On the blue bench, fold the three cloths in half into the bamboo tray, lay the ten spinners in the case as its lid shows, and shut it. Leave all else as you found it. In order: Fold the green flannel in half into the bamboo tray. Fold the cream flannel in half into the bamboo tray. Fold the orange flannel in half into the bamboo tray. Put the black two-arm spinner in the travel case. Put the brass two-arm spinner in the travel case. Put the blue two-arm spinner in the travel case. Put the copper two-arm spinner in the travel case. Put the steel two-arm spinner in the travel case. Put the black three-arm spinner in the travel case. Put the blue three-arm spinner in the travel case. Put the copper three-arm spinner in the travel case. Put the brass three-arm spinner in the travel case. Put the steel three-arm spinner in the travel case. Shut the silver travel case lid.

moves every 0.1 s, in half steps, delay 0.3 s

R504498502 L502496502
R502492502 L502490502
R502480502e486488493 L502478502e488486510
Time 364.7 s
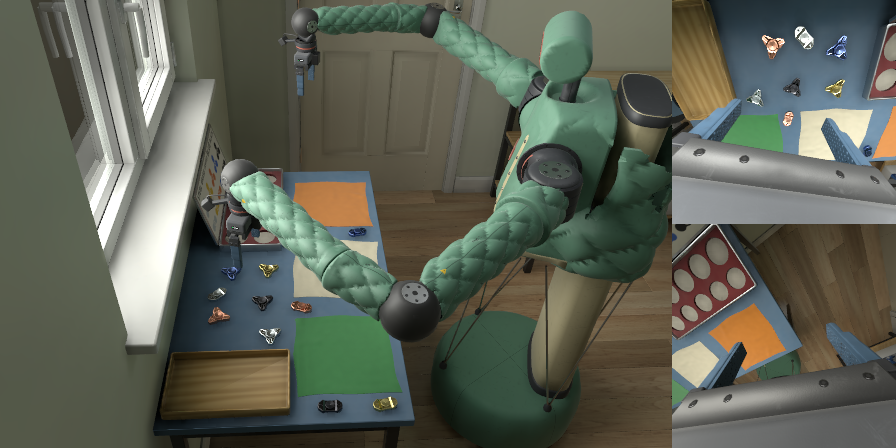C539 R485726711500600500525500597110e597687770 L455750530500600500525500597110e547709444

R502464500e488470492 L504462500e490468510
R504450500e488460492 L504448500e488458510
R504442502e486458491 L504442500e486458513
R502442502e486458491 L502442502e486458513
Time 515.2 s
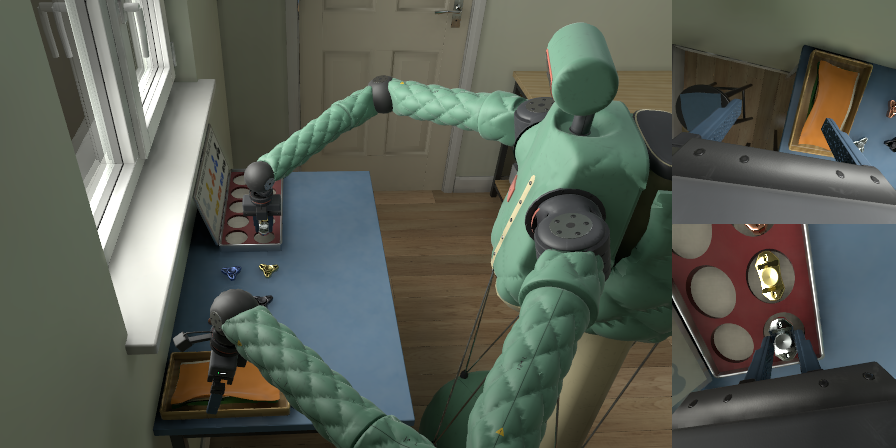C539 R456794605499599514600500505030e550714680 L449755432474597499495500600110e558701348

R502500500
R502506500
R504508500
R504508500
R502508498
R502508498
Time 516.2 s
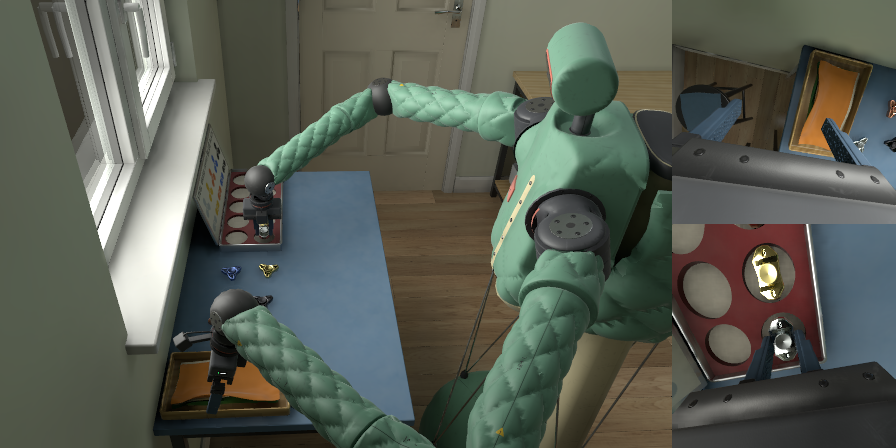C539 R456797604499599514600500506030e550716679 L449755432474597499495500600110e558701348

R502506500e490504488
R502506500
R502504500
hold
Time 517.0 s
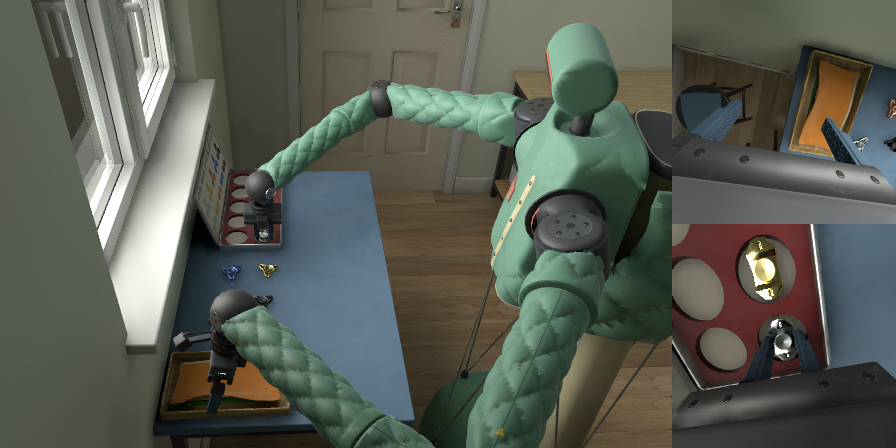C539 R456801604499599514600500506030e550717678 L449755432474597499495500600110e558702348

hold
hold
hold
R502498500500500500510
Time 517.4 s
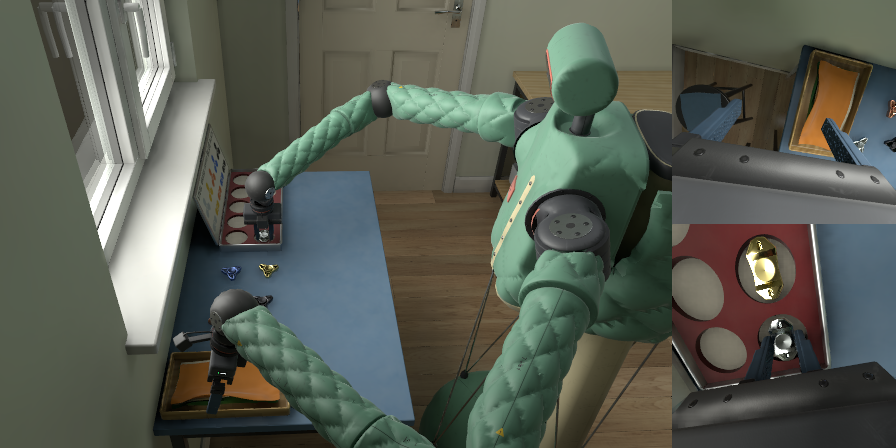C539 R456801604499599514600500506030e550717678 L449755432474597499495500600110e558702348

R500498500500500500506
hold
hold
hold
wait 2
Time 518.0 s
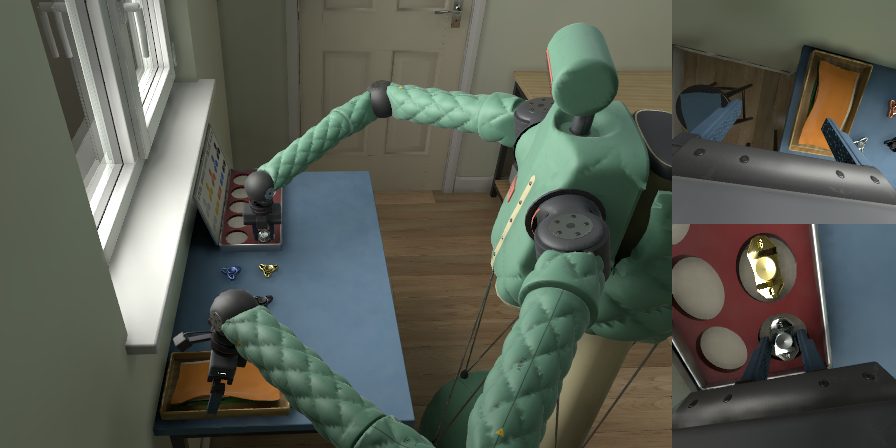C539 R456801604499599514600500506036e549717678 L449755432474597499495500600110e558702348

hold
hold
hold
R504496504
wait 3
R502494502
R502486502
R502476500
R502468498
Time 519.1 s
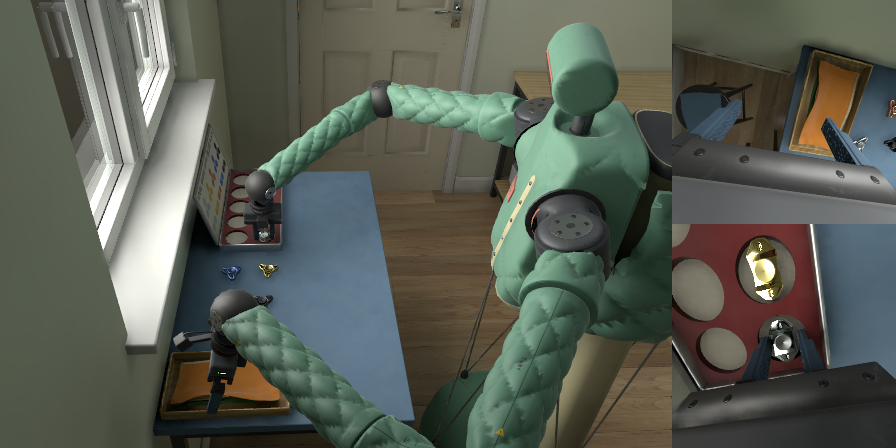C539 R456801604499599514600500506036e550717678 L449755432474597499495500600110e558702348

R504460490500496500500
R503458482500492500500
R505462470498486500500
R505472460498480498504e477490479
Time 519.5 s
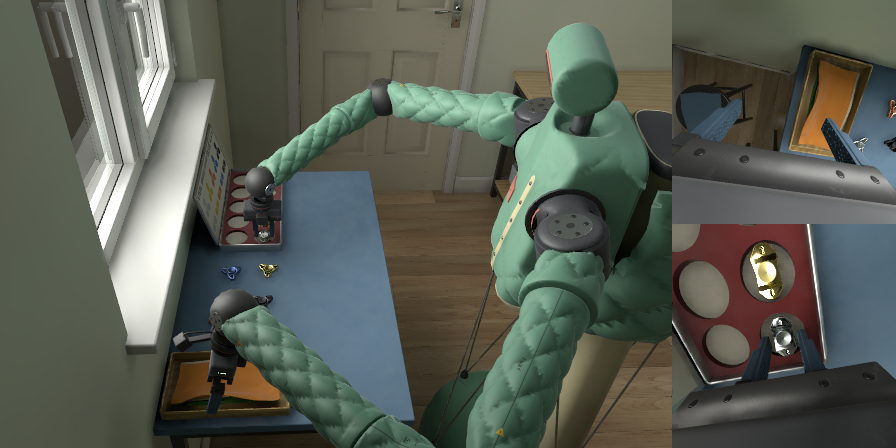C539 R456796604499599514600500506036e550715679 L449755432474597499495500600110e558702348

R504482456498474498500
R506490456498470498506
R506494456498466498500
R504496454498464498503
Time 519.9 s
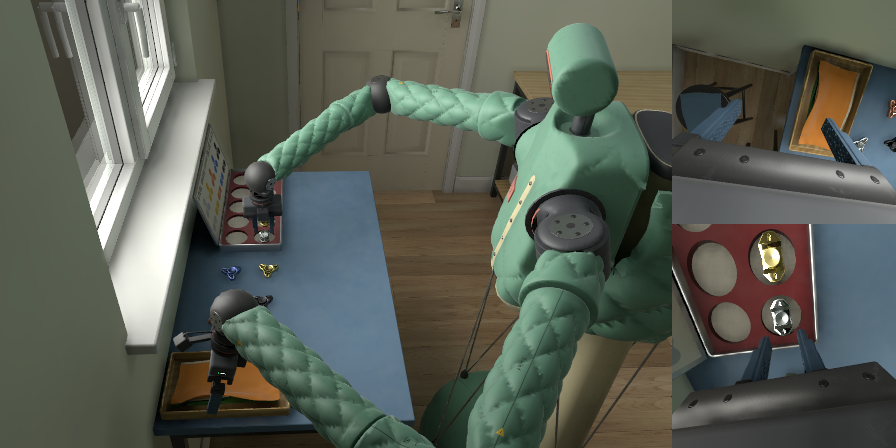C539 R457789596498599513598500518038e547712677 L449755432474597499495500600110e558702348

R504498454498464498500
R506498456498466498500
R506496456498464498500e475500469
R504496456498464496505e475498469
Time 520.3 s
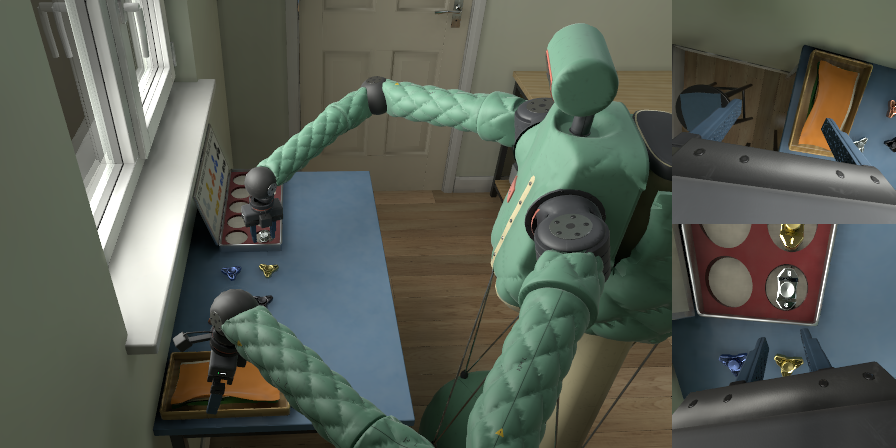C539 R457789587497599511592499540045e544712674 L449755432474597499495500600110e558702348

R504496456498464496500e475502467
R506500454498464498500e479508471
R506498456496466498500e479506471
R506498456496466498505
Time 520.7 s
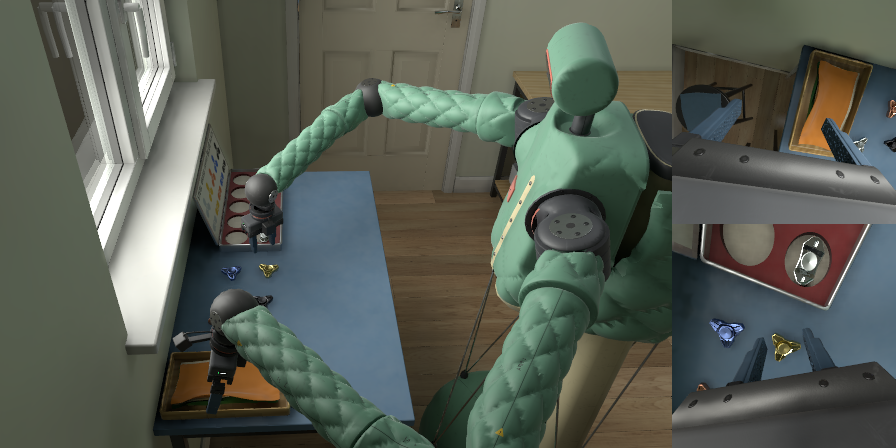C539 R458789576496600508576497565050e539712668 L449755432474597499495500600110e558701348

R506496456498464498500
R506498456498464498500
R504498456498466496500
R506498456498466496505
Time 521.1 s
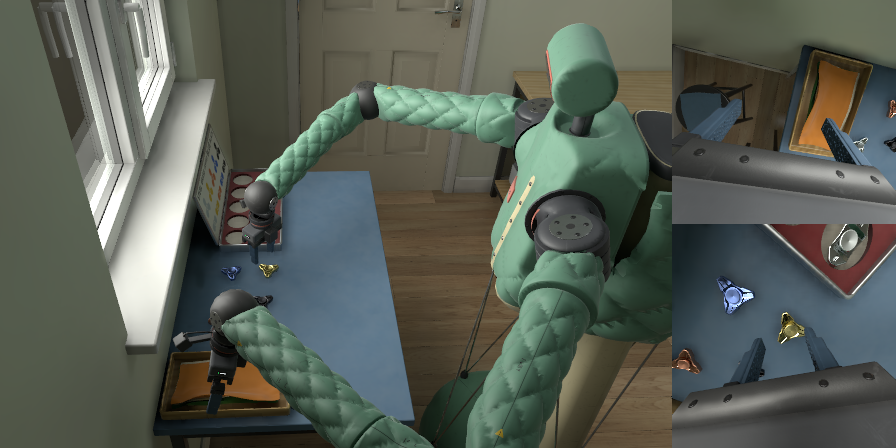C539 R459789566496600505556498583055e535712663 L449755432474597499495500600110e558702348

R506498456498464498500e477502463
R506498456498464498500e477498463
R506496456498464498500
R506496454496466498504
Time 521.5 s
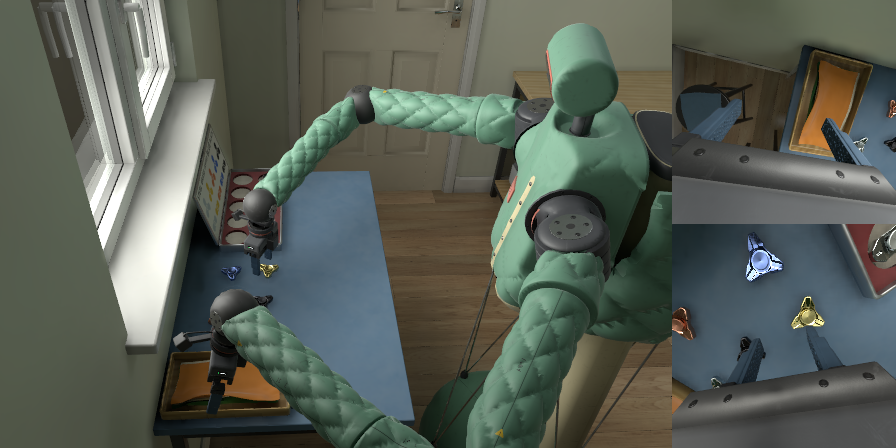C539 R460789556497600503532498595060e531712657 L449755432474597499495500600110e558702348

R506500454496468498500
R506504456498472498500
R505506460500478498500
R505508464500484500500
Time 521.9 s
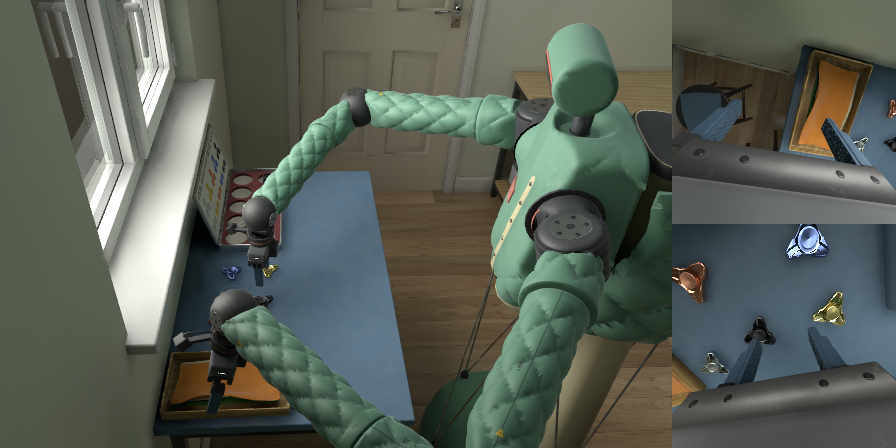C539 R460789546498600501506499600064e528712651 L449755432474597499495500600110e558702348

R505506472498490500500
R503504486
R504500494
hold
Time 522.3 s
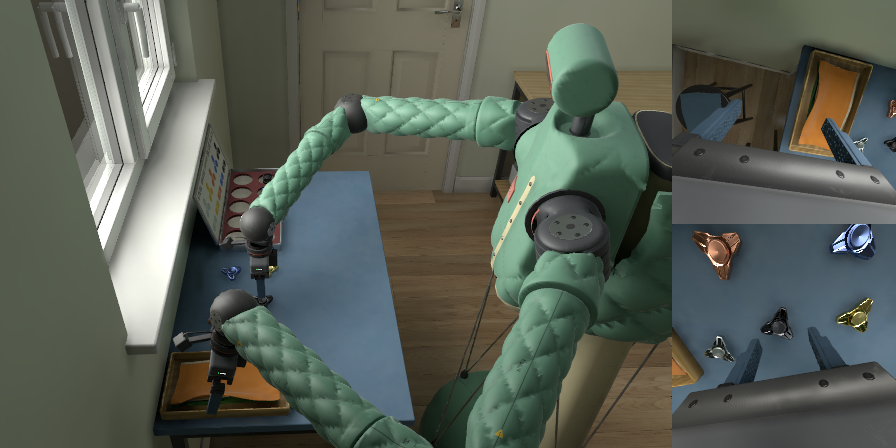C539 R461791538499600500492500600064e525713646 L449755432474597499495500600110e558702348

hold
hold
R500504500500498500500
R500514500
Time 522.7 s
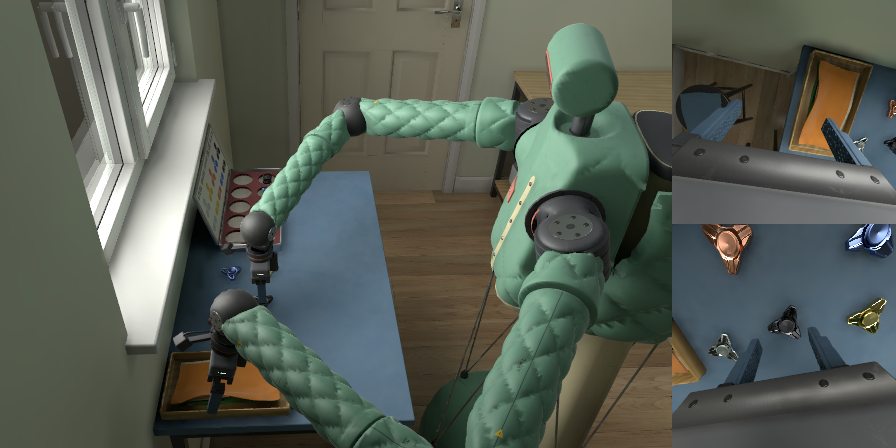C539 R461792536500600500491500600064e525714644 L449755432474597499495500600110e558702348

R500526500e493512480
R500534500e495520480
R500536500e497524482
R502534502500500500500
R502522502
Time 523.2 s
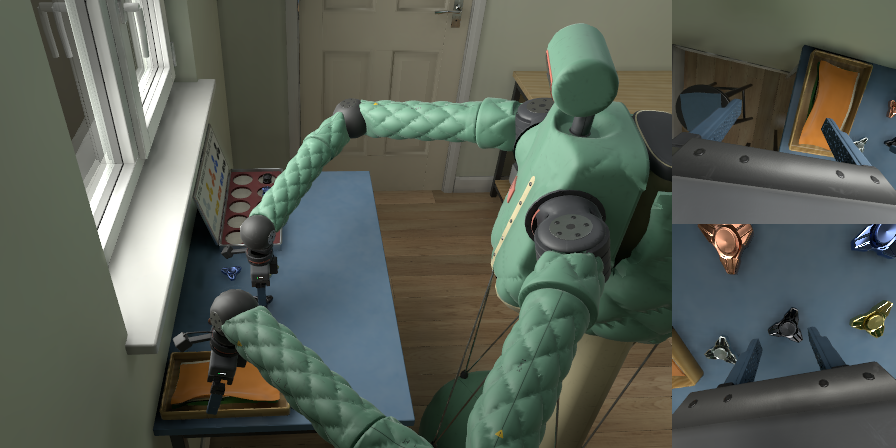C539 R461796536500600500490500599064e524716643 L449755432474597499495500600110e558701348

R502514502
R500504502
R502500502
hold
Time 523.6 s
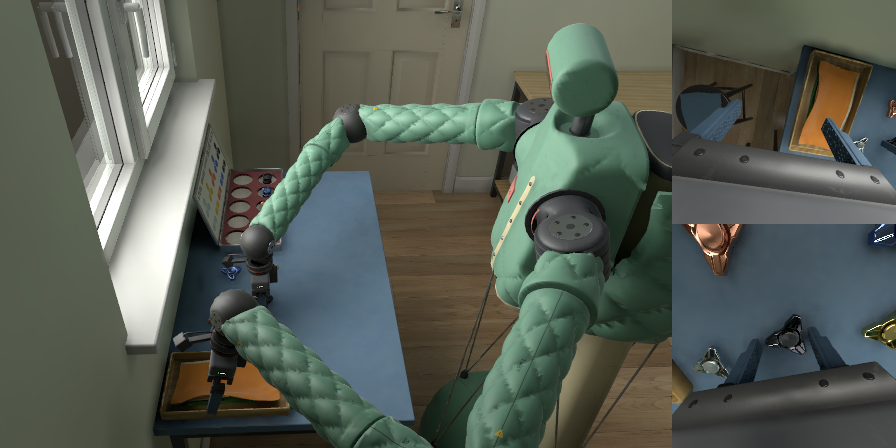C539 R461803535500600500490500599064e525719642 L449755432474597499495500600110e558702348

hold
R502496502500500500492
hold
hold
hold
